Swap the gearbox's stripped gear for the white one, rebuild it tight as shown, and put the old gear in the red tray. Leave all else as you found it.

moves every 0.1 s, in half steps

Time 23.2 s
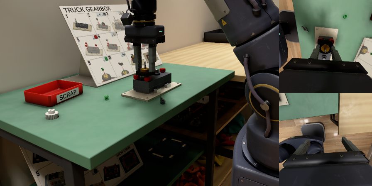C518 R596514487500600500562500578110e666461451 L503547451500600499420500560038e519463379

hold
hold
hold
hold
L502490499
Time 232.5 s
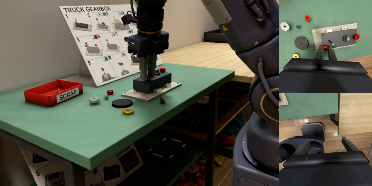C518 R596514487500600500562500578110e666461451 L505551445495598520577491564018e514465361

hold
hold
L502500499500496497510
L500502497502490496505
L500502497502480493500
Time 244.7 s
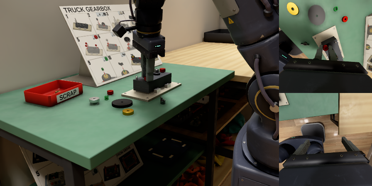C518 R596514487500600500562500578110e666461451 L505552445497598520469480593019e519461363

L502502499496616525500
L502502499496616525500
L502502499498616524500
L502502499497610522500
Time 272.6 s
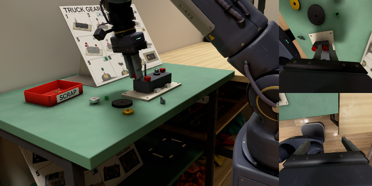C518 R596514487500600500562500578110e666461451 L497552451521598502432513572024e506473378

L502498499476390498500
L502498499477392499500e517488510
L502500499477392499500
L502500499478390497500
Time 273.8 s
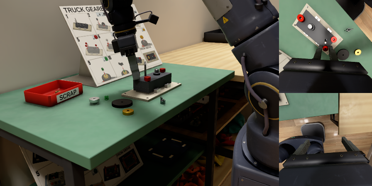C518 R596514487500600500562500578110e666461451 L497552451521598502510500400024e520465386

L499500498476388498500
L500498497476390498500
L502498499476390498500
L502498499477390499500
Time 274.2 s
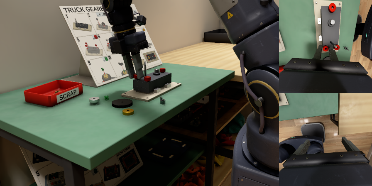C518 R596514487500600500562500578110e666461451 L497552451521598502579484441024e525464390

L502500499477390499500
L500500497479396498500
L502500499486434498500
L499498498494476499500
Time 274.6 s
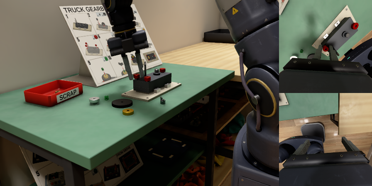C518 R596514487500600500562500578110e666461451 L497553451521598502598479506024e529463394

hold
L500498497
L502498499501502502490
L502498499503504500500
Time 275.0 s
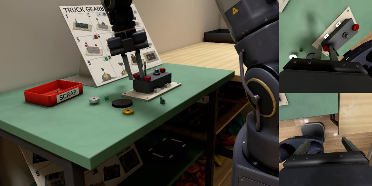C518 R596514487500600500562500578110e666461451 L497552451520598502598480507024e530463394

L502500499503508500500
L500500497503518500500
L500498497506534501500
L500498497513564500500
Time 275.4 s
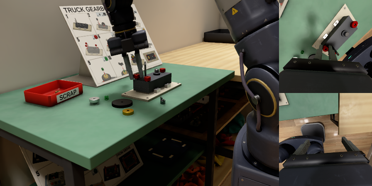C518 R596514487500600500562500578110e666461451 L497552451520598501598480493019e529463393

L500498497521594502500
L500498497524606502492
L500498497524612502500
L500500497523610501500
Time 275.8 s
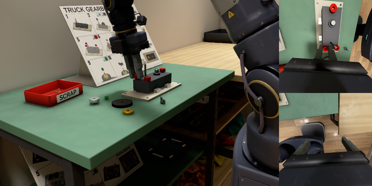C518 R596514487500600500562500578110e666461451 L497552451520598502567488427019e524463389

L500500497523610501504
L499500498523610501500
L499498498523612501500
L499498498524608502500
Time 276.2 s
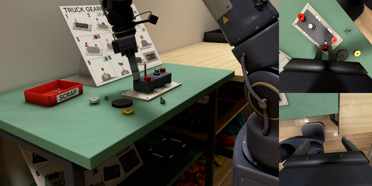C518 R596514487500600500562500578110e666461451 L497553451521598501493503400018e519466386

L502498499525610504500
L502498499527610503500
L502498499526610501500e472514479
L502498499526612501500
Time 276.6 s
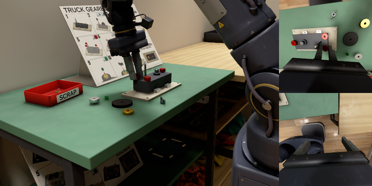C518 R596514487500600500562500578110e666461451 L497553451520598501423516438019e514468382

L502498499526610501500
L502498499524610499500
L502498499524612499500
L500498497524612499500
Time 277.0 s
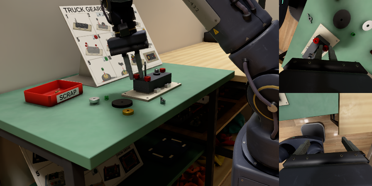C518 R596514487500600500562500578110e666461451 L497553451520598501403520516019e509471379

L500498497523610501500
L500498497523608501500
L500498497524610502500
L500500497524610502500
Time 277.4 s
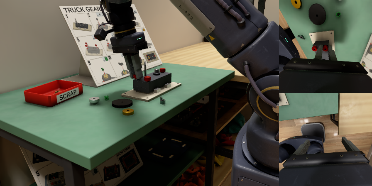C518 R596514487500600500562500578110e666461451 L497553451521598502445510583018e505474377

L500500497522612503500
L500500497521610502500
L502498499524612502500
L502498499526610501500
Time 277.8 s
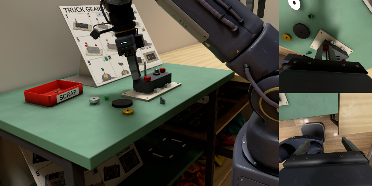C518 R596514487500600500562500578110e666461451 L497553451520598500523495597018e500478375

L502498499526604501500e473528487
L502498499517568500500
hold
hold
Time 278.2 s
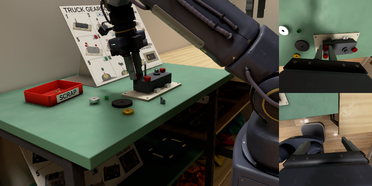C518 R596514487500600500562500578110e666461451 L497553451520598501567486573019e497482374

hold
L500498497502496499510
L499498498499492498505
L499498498497482500500
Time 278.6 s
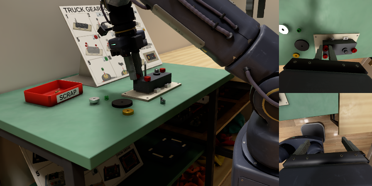C518 R596514487500600500562500578110e666461451 L497553451520598501564486576019e497482374

L499498498494466499500
L499498498489434498500
L502498499480406497500
L504498499478392497500
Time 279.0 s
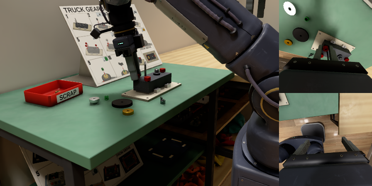C518 R596514487500600500562500578110e666461451 L497553450521598501516495599024e499479375

L502498499479390498500
L500500497477388499500
L502500499476388498500
L502498499476392498500
